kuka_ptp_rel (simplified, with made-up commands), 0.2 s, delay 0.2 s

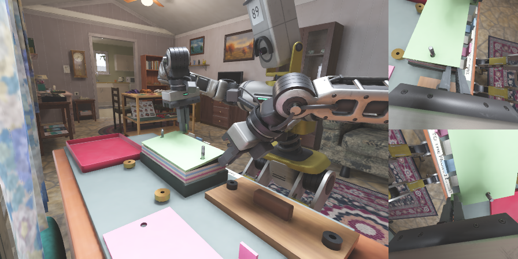R joints 108 33 -90 102 114 -100 -20, 389 -110 109, -13 -1 -99, 99 1 -13, 4. L joints 102 57 -97 111 123 -58 -43, 414 107 75, 1 -65 -76, -100 -2 0, 12. Torso joints 236. Base. Camera 741 407 255, -59 -77 -24, -80 60 2

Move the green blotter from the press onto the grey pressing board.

R: PTP_REL {A1 0.25, A2 1.29, A3 0.11, A4 3.37, A5 -2.56, A6 2.04, A7 1.54}
R: GRIP(0.2)
L: PTP_REL {A1 0.20, A2 -0.05, A3 0.19, A4 -0.06, A5 0.15, A6 -0.27, A7 0.17}
